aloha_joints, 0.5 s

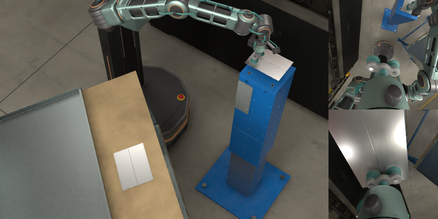R joints 119 -20 5 40 -18 -76 37, 681 7 1115, 0 0 -100, 0 -100 0, 0. L joints 165 3 15 73 -64 -97 77, 459 128 1422, 0 0 -100, 0 -100 0, 40. Torso joints 721. Camera 1238 -1261 2709, -37 43 -82, 79 61 -3
[2.874, 0.051, 0.255, 1.267, -1.114, -1.699, 1.345, 1.00, 2.071, -0.344, 0.095, 0.706, -0.311, -1.325, 0.652, 0.00, 0.721]

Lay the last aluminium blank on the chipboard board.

[2.875, 0.048, 0.249, 1.269, -1.120, -1.693, 1.346, 1.00, 2.297, -0.303, -0.009, 1.136, -0.475, -1.086, 0.704, 0.00, 0.722]
